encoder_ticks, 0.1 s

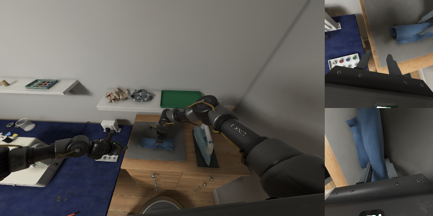R joints 74 -1 -126 65 -40 2 -101, 529 -8 890, 3 21 -98, 99 -15 -1, 36. L joints 56 51 -96 112 -26 -38 -92, 482 225 957, 45 -30 -84, -56 -83 0, 47. Torso joints 946. Base. Head -5 45. Camera 131 -7 1645, 70 -6 -71, -9 -100 0
2896,2037,620,2783,1592,2076,903,36,2681,2625,954,3323,1755,1615,1003,47,946,0,0,2048,1991,2561

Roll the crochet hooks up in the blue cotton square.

2897,2039,620,2790,1593,2066,905,33,2681,2625,954,3322,1755,1615,1003,47,946,0,0,2048,1991,2561
